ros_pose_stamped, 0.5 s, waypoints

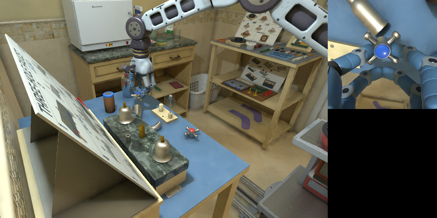R 670 -614 84, -1 0 -100, 26 -97 0, 20, tips 18 -18 147, 18 18 147, -18 5 143, -18 -6 142. Base. Camera 1054 41 467, -52 -68 -52, -81 59 3
pose: {position: {x: 0.6696, y: -0.6135, z: 0.0838}, orientation: {x: 0.991, y: 0.132, z: -0.004, w: 0.000}}
gripper: {position: 0.0198}
thumb: {thumb_x: 0.0184, thumb_y: -0.0176, thumb_z: 0.1465}
index: {index_x: 0.0184, index_y: 0.0182, index_z: 0.1467}
middle: {middle_x: -0.0184, middle_y: 0.0054, middle_z: 0.1427}
ring: {ring_x: -0.0184, ring_y: -0.0056, ring_z: 0.1424}
base: {forward: 0.0000, left: 0.0000, turn_left: 0.000}

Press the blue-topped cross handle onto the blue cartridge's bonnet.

pose: {position: {x: 0.7567, y: -0.5358, z: 0.1598}, orientation: {x: 0.944, y: 0.330, z: -0.001, w: 0.001}}
gripper: {position: 0.0053}
thumb: {thumb_x: 0.0184, thumb_y: -0.0007, thumb_z: 0.1397}
index: {index_x: 0.0184, index_y: -0.0069, index_z: 0.1356}
middle: {middle_x: -0.0184, middle_y: -0.0071, middle_z: 0.1367}
ring: {ring_x: -0.0184, ring_y: 0.0060, ring_z: 0.1365}
base: {forward: 0.0000, left: -0.0001, turn_left: 0.000}
